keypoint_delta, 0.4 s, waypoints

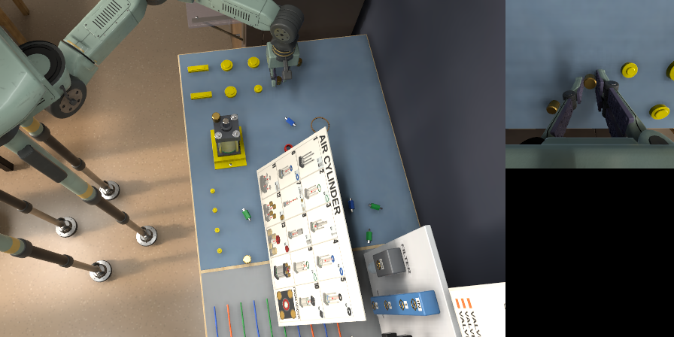R 105 1088 670, 0 100 0, -99 0 -13, 20. Base. Camera 1938, 2 95 33, 100 -2 0

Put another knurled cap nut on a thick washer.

R500495500491500499509500501 B500500500
